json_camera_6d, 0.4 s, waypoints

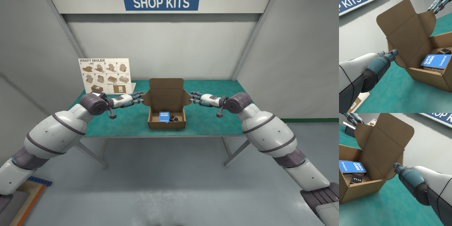R 209 -23 753, -14 47 87, -53 -78 34, 35, tips 72 128 92, 38 176 122, 6 190 126. L -242 -20 745, 13 46 88, -51 79 -34, 36, tips 75 -127 92, 38 -177 120, 6 -189 126. Base. Head 0 48. Camera 1457, 0 -67 -74
{"right": {"position": [0.209, -0.023, 0.753], "rotation": [-0.834, 0.417, -0.361, -0.534, -0.776, 0.336], "gripper": 0.035, "thumb": [0.072, 0.128, 0.092], "index": [0.038, 0.176, 0.122], "middle": [0.006, 0.190, 0.126]}, "left": {"position": [-0.242, -0.020, 0.745], "rotation": [0.851, 0.403, -0.336, -0.509, 0.789, -0.343], "gripper": 0.036, "thumb": [0.075, -0.127, 0.092], "index": [0.038, -0.177, 0.120], "middle": [0.006, -0.189, 0.126]}, "base": [0.000, 0.000, 0.000], "head": [0.000, 0.836]}

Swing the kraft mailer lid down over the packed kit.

{"right": {"position": [0.232, -0.048, 0.768], "rotation": [-0.643, 0.541, -0.541, -0.753, -0.577, 0.317], "gripper": 0.034, "thumb": [0.071, 0.129, 0.092], "index": [0.038, 0.178, 0.119], "middle": [0.006, 0.189, 0.126]}, "left": {"position": [-0.265, -0.042, 0.760], "rotation": [0.668, 0.539, -0.513, -0.733, 0.594, -0.331], "gripper": 0.035, "thumb": [0.073, -0.128, 0.092], "index": [0.038, -0.177, 0.119], "middle": [0.006, -0.190, 0.126]}, "base": [0.000, 0.000, 0.000], "head": [0.000, 0.834]}
